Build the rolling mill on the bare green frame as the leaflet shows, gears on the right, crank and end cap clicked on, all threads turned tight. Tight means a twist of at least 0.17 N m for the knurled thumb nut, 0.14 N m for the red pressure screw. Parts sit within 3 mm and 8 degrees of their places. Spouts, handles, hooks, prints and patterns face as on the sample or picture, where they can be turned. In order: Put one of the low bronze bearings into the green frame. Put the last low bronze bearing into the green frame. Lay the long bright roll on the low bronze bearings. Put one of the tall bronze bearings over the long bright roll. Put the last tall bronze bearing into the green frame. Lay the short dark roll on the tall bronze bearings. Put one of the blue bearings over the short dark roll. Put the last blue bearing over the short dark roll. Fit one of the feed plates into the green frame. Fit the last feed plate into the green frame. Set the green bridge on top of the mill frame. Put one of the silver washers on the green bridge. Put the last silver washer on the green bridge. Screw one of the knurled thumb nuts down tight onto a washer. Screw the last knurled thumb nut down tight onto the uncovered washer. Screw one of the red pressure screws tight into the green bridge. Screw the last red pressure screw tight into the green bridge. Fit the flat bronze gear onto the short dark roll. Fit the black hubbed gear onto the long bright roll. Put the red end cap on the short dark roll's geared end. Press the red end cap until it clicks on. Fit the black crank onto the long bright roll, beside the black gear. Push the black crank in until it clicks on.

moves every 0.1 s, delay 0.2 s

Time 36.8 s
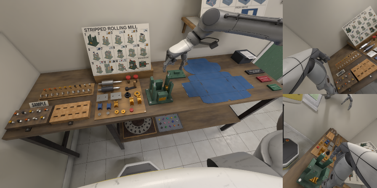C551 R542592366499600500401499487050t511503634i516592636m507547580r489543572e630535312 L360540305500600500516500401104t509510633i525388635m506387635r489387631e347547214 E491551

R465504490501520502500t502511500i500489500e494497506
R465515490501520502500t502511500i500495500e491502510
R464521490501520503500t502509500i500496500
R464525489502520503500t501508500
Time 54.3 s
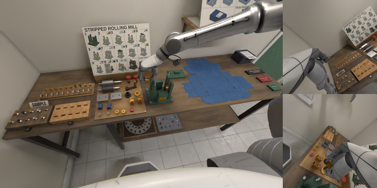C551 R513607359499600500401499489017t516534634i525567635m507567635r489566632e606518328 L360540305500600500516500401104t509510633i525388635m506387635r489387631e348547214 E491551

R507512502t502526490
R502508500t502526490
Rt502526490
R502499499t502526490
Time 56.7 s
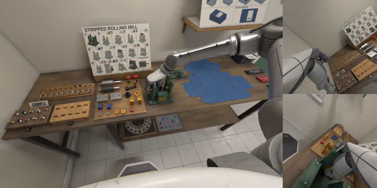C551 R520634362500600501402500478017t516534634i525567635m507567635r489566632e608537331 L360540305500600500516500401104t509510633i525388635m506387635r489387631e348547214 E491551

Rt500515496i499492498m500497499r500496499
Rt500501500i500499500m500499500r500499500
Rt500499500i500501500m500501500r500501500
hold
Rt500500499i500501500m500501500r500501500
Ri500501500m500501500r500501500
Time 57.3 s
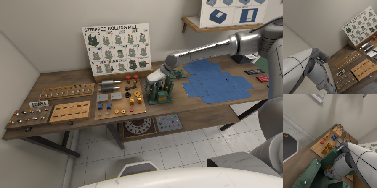C551 R520634362500600501402500478021t515531634i525568636m507568635r489567632e608537331 L360540305500600500516500401104t509510633i525388635m506387635r489387631e348547214 E491551

Rt500497500i500504500m500504500r500504500
Rt499497500
Rm500502500
Rm500501500r500503499
R501495499
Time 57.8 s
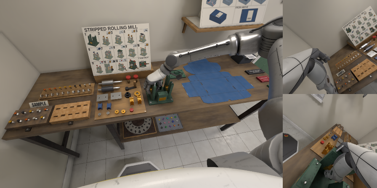C551 R520634362500600501402500478027t515529634i525572636m507572635r489571632e608537331 L360540305500600500516500401104t509510633i525388635m506387635r489387631e348547214 E491551

R501487499
R501477499
R501469499
R501464499e503483495
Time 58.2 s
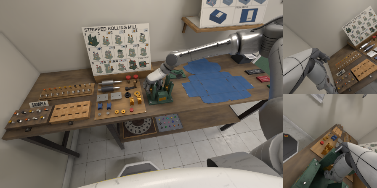C551 R520632362500600501402500478029t515528634i525573636m507573635r489574631e608536331 L360540305500600500516500401104t509510633i525388635m506387635r489387631e348547214 E491551

R501463499e503481494
R501466499e502483495
R501472499e502489496
R501481499e500493498
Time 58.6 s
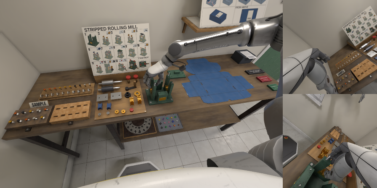C551 R520618362499600501402500478029t515528634i525573636m507573635r489574631e610529328 L360540305500600500516500401104t509510633i525388635m506387635r489387631e348547214 E491551

R501491499
hold
hold
Ri499500500
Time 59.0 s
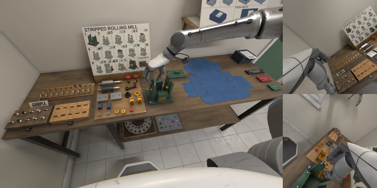C551 R520610362500600501402500478029t515528634i525573636m507573635r489574631e611525327 L360540305500600500516500401104t509510633i525388635m506387635r489387631e348547215 E491551

Rt499497501i499505501m499497498r500499500
Rt497486502i497517502m499484487r500488494
Rt496473502i496530501m499475467r499475477
Rt495469499i493531498m500481460r500472456
Rt497477497i494520496m501493467r503485455
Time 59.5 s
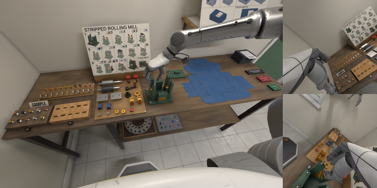C551 R520610362500600501402500478032t514526634i525577636m506570633r489573631e611525327 L360540305500600500516500401104t509510633i525388635m506387635r489387631e348547214 E491551

Rm501498483r501496468
Rm501498492r500499488
Rm500500494r500500494
R501498499t501503500i499500500
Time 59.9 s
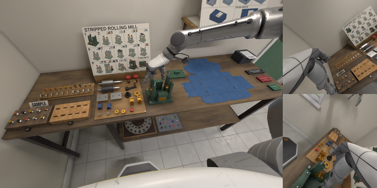C551 R520610362500600501402500478071t509491633i517609635m506547586r490543577e611525327 L360540305500600500516500401104t509510633i525388635m506387635r489387631e348547214 E491551

R500491500t501506500i500496500
R497484501t501506500
R483483506t501505500i500496500
R467487511t500505501i500497501e472497517
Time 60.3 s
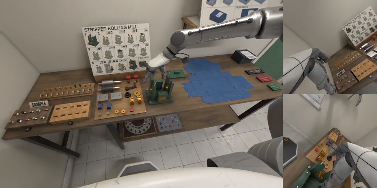C551 R520609362500600501402500478067t509494633i516608636m506547580r490543572e611524326 L360540305500600500516500401104t509510633i525388635m506387635r489387631e348547214 E491551

R455497516t500514501i500488501m500500498r500500498e459502524
R449506518500501501500t500501500i500499500m501500500r499500500e453508526
R447512518m500500501e451514525
R448512518500501501500t499494499m500500501r500500501e450515522
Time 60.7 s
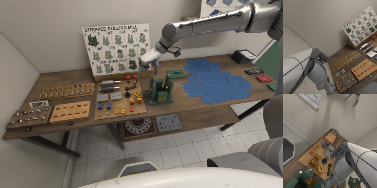C551 R508604367500600501402500478055t511503634i516600636m506547580r490543571e602523332 L360540305500600500516500401104t509510633i525388635m506387635r489387631e347547215 E491551

R449513518500501501500e448516519
R448512518e447519516
R447512518501502501500
R447513518
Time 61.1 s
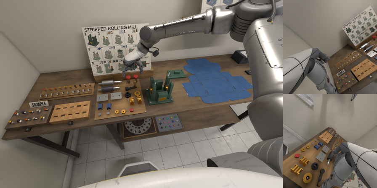C551 R487610374499600499402499479059t510500634i516603636m507547580r489543571e582529341 L360540305500600500516500401104t509510633i525388635m506387635r489387631e348547214 E491551

R448513518
R448513518501501501500e438526502
R449516518e435528496
R451520517501501501500e433533491
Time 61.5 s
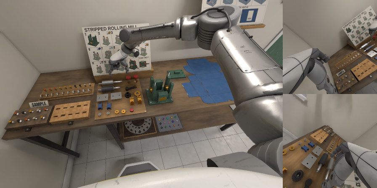C551 R465615382499600499402499481059t510500633i516603636m507547580r489543571e560538345 L360540304500600500516500401104t509510633i525388635m506387635r489387631e348547214 E491551

R462529513e439539487
R474536509e448538483
R487533505
R496525501
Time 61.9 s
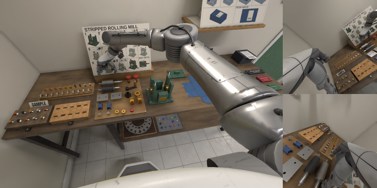C551 R445623389498600499402498482059t510500633i516603636m507547580r489543571e534550342 L360540304500600500516500401104t509510633i525388635m506387635r489387631e348547214 E491551

R501513500
hold
R502499499
hold
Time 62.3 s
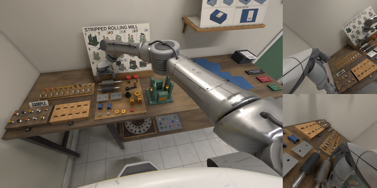C551 R441634390498600499402498482059t510500633i516603636m507547580r489543571e525560338 L361540304500600500516500401104t509510633i525388635m506387635r489387631e348547214 E491551

R502499498500501500500
hold
R502500499
R502505499
R502509499
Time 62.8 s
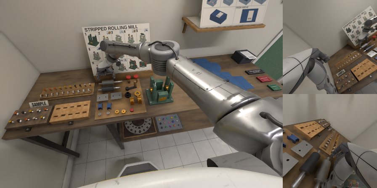C551 R441635391498600499402498483059t510500633i516603636m507547580r489543571e525560338 L361540304500600500516500401104t509510633i525388635m506387635r489387631e348547214 E491551

R502510498
R502509498
R502507498
R501505497
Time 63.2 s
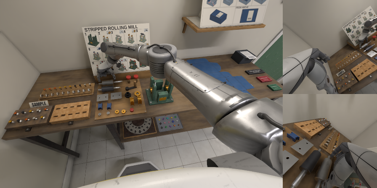C551 R441638391498600499402498483059t510500633i516603636m507547580r489543571e523562337 L361540304500600500516500401104t509510633i525388635m506387635r489387631e348547214 E491551

hold
hold
Rt501503501
Rt501506501i500496500
